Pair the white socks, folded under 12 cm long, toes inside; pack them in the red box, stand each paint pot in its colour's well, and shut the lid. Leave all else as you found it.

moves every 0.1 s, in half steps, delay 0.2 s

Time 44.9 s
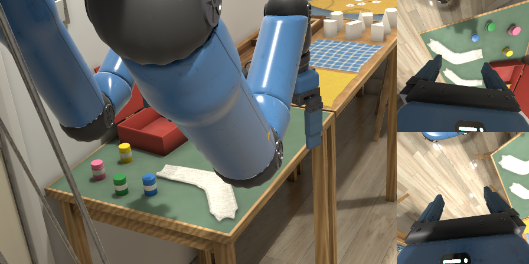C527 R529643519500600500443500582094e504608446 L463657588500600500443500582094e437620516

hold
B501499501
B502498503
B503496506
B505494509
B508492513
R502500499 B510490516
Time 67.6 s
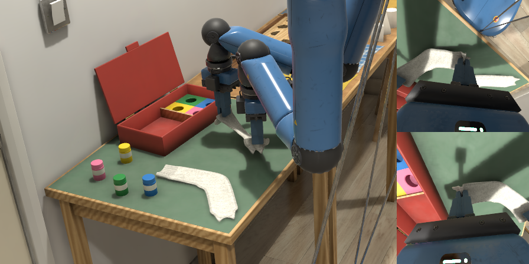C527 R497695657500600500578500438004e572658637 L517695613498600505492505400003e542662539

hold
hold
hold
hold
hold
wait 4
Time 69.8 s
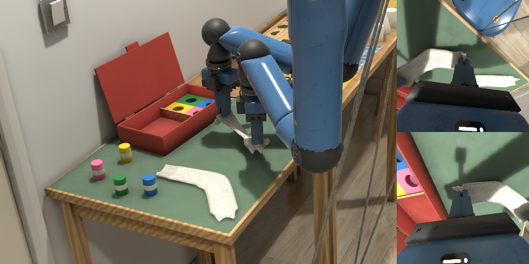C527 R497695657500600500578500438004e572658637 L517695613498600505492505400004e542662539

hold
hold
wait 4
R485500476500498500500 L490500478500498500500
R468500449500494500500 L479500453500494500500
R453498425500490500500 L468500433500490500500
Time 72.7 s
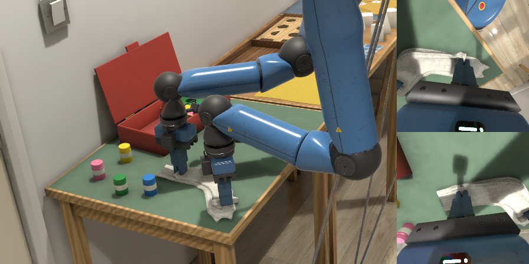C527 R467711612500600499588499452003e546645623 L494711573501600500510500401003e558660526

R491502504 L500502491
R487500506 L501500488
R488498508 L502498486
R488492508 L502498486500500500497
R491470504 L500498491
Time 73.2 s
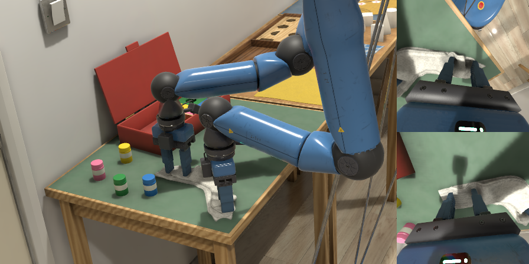C527 R465711613500600499588499452040e543644624 L494711571501600500510500401041e560659526

R498444501 L501498497498500501490
R510424502 L500498500498500501505
R520418504501502502500 L500500500500500500509
R530440508499512503500
R542470512497524503504
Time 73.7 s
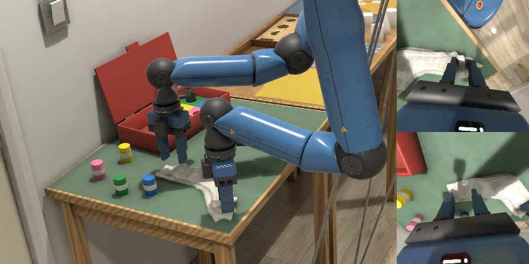C527 R464697615500600499588500452040e545645624 L494711569500600500510500401031e561659526

R558488516496532506500
R565496519494534507506 L500496500
R570498519494534507500 L502476499
R570496519495534509503 L501454502
R570496519495534509500 L498444514500494500500
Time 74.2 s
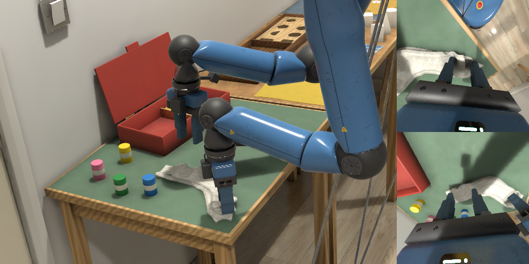C527 R477691618494600497575503434047e557652627 L494710569501600500510500401040e561659526

R570496519496534506500 L495448528500488500507
R568496520496534506500 L493466543500480500500
R566496521494532507504 L492486552500472500512
R569496522494532507500 L490496557500468500500
R569496522494534507503 L490498557503468501515
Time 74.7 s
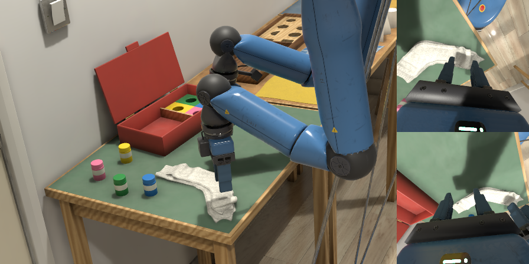C527 R496689623485599496549504413050e579660629 L493698574500600500519500402040e555660528

R568496520497534508500 L493498553503472501500
R570496519497532508500 L494498544503478501500
R571496521494532507500 L495498524503486501500
R566496521494532507504
R558496518496530506500 L500500500500500500500
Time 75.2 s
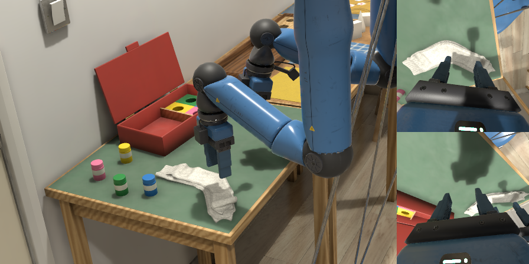C527 R515688629476597498520503402057e603661630 L491698589499600501545501411055e546662534

R549496515498524505500
R527498507499512503500
R508500503500504500500
L500500500
hold
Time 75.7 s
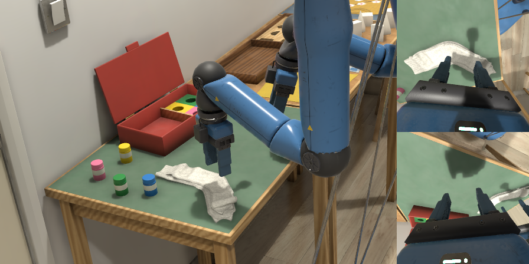C527 R529687633470596501496500400061e621658629 L491697590499600501547502412055e545662535

L500502500
L498520501499500498500
L495540502
L493548503499500498500
L495550502
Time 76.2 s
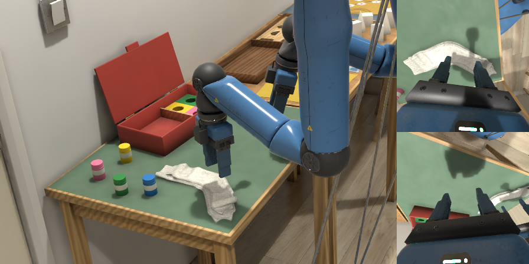C527 R529687633471596501496500400061e621658629 L491699590500600501547501412055e545662535

L496542502
L500530500
L502516499498500501500
hold
L502506499500500500490
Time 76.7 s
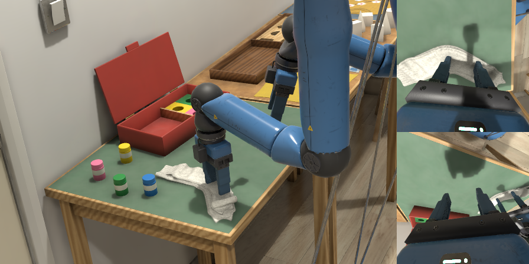C527 R529687633471596501496500400061e621658629 L490711591501600500547500412055e546662534

L502506499501500497490
L502506499499500498490
hold
L501506497500500500490
L501506497499500498490
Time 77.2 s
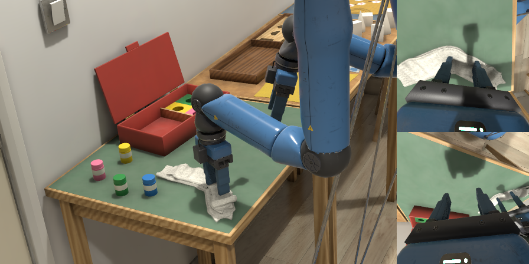C527 R529687633471596501496500400061e621658629 L490711591500600500547500412045e546662534

L502506499499500498490
L502506499500500500490
L501506497500500500490
L501506497499500498490
L502506499499500498491
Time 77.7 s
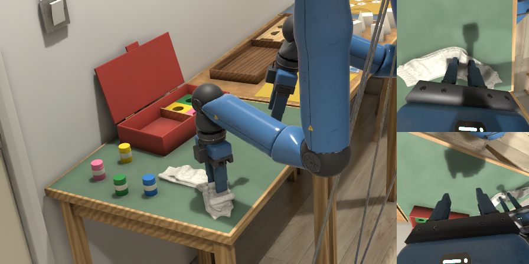C527 R529687633471596501496500400061e621658629 L490711591500600500547500412020e546662534

L502506499500500500491
L499506498500500500495
L499506498499500498495
hold
hold
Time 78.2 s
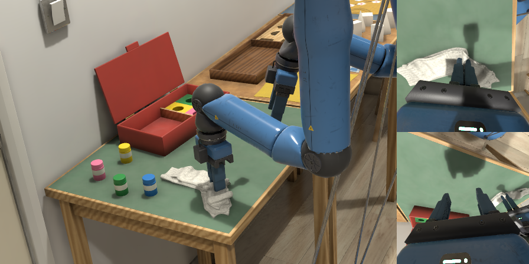C527 R529687633471596501496500400061e621658629 L490711591500600500547500412007e546662534

hold
hold
L496480506503500503500
L492450517509500505500
L485424526514502507500
L481410535517500510500
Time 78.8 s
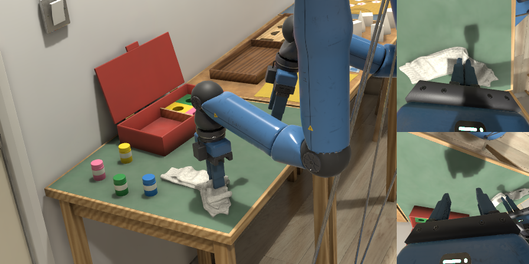C527 R529687633471596501496500400061e621659629 L489708591499600502547502412007e546662535

L475412546517500510500
L468424560515500509500
R500500500 L460436573515500509500
L460450573515500509500
L474474549514500507500
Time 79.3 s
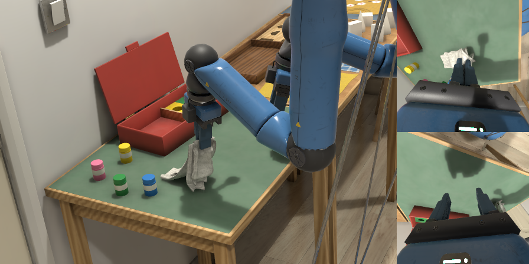C527 R529687633471596501496500400061e621659629 L482686604491598517546519413007e539662541

L492500517514500507500
L512528477514500507500
L528548450511500506500
L533554441509500505500
L531554442506500504500
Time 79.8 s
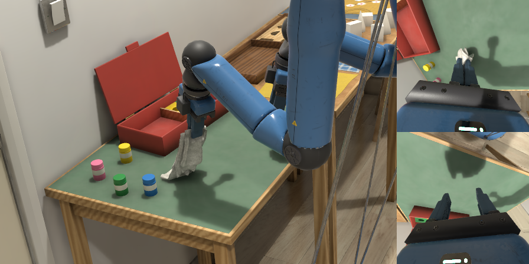C527 R529687633471596501496500400061e621658629 L479685610485594529544533417007e538661542

L528552446506500504500
L526550451506500504500
L524548456506500504500
L523546459506500504500
L520540462505500502500
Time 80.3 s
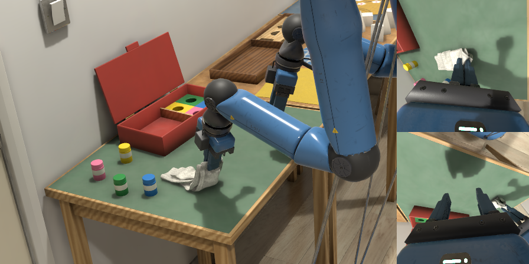C527 R529687633471596501496500400061e621658629 L487700595482592535543539419007e557660525

L517532468503500503528
L510518483
R500500500
hold
hold
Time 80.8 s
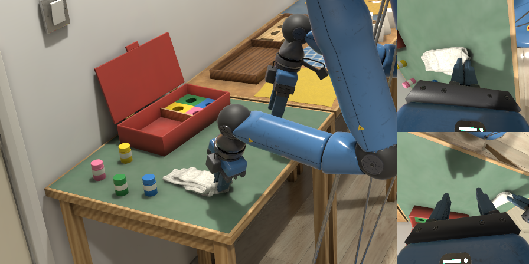C527 R529687633471596501496500400061e621658629 L491708587480590538542543420014e569656519

hold
hold
hold
L501474497
L500452496499498498505
L493452499495492494500
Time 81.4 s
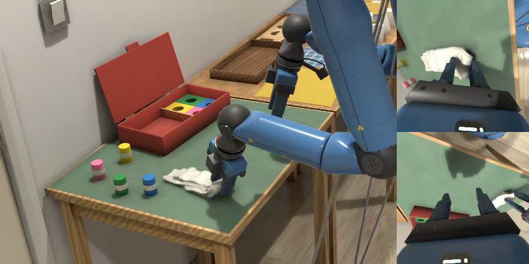C527 R529687633471596501496500400061e621658629 L491707587480590538542543420035e569656519

L483464506489486490511
L473478514484482488500
L471490518480480485506
L470494520479480483500
L470494520479478483507
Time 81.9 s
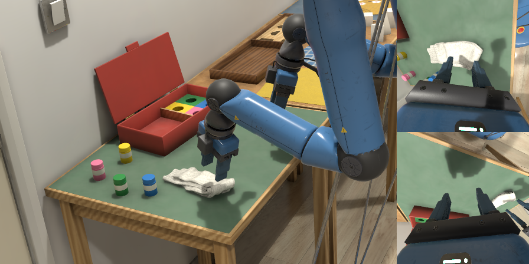C527 R529687633471596501496500400061e621658629 L487697588484595527554532422051e561659524

L470494520479478483500
L470492520482478484505
L470492520486480489500
L473492519488482492500
L485494511494488496500
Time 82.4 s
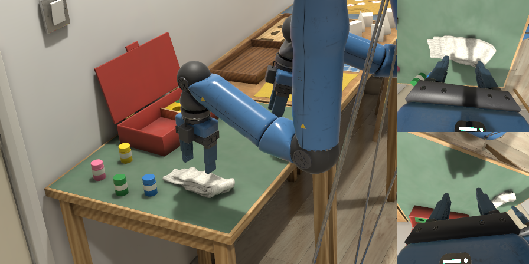C527 R529687633471596501496500400061e621658629 L478696595496600506574507433064e538661541

hold
L502500499500500500500
hold
L502502504
L512516517498494496500
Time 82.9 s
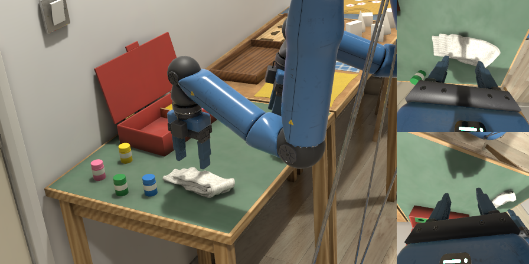C527 R529687633471596501496500400061e621658629 L476695596498600502578503437064e535661544

L521534528495490494500
L516554521496492495500
L506564508
L503556501
L500540500
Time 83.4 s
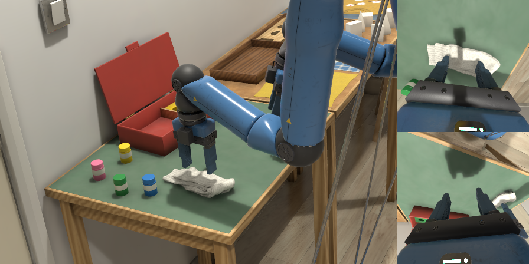C527 R529687633471596501496500400061e621658629 L479704600501600500581499441064e535661545

L500520500
hold
L500508500500500500490
L500508500500500500490
L500508500501500502490
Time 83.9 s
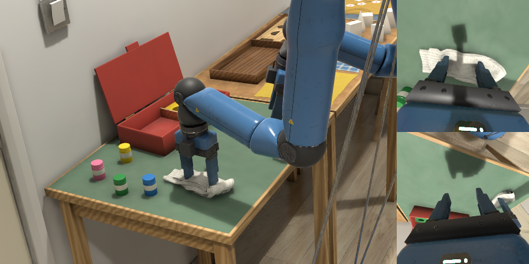C527 R529687633471596501496500400061e621658629 L480711600501600500581499441064e535661545

hold
L500506500503502501490
L500508500502502499490
L498508501502500499490
L498506501501500502490
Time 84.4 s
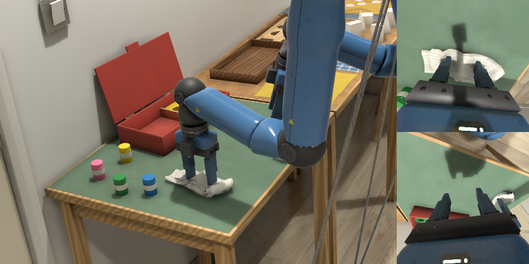C527 R529687633471596501496500400061e621658629 L480711600501600499581499441054e535661545

L500506500501500502500
L499508498501500502490
L499508498503500501490
L500506500502500499490
hold
